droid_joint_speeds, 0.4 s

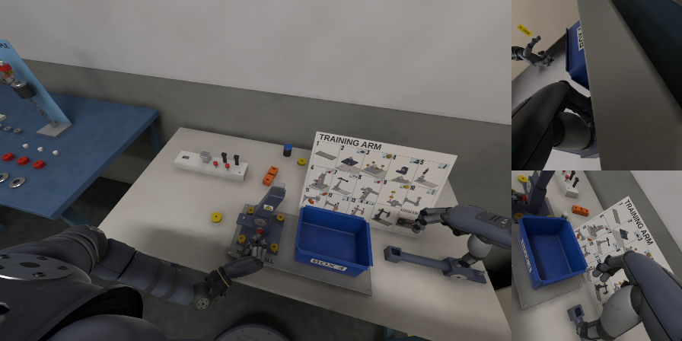R joints 77 84 -85 125 87 -47 -5, 430 -280 272, 0 0 -100, 71 71 0, 70, tips 15 4 124, 24 89 126, 7 89 125, -10 40 66, -22 39 59. L joints 24 42 -101 93 -102 -67 57, 399 117 70, 100 6 3, -6 98 -18, 0, tips 15 -42 124, 23 -51 125, 6 -49 125, -10 -40 61, -21 -40 55. Torso joints 771. Base. Head 19 48. Camera 123 26 720, 63 22 -75, 33 -94 0

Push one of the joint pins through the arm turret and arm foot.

[0.00, 0.01, 0.00, 0.02, 0.00, 0.00, 0.00, 0.27, 0.000, 0.000, 0.000, 0.000, 0.000, 0.000, 0.000, 0.000, 0.000, 0.000, 0.000, 0.000, 0.000, 0.000, 0.000, -0.12, 0.02, -0.03, 0.08, -0.06, -0.08, -0.10, 1.00, 0.000, 0.003, 0.003, 0.000, -0.001, 0.002, 0.000, 0.000, 0.000, 0.000, 0.000, -0.002, -0.001, -0.003, -0.004, 0.000, 0.000, 0.000, 0.000, 0.00, 0.00]
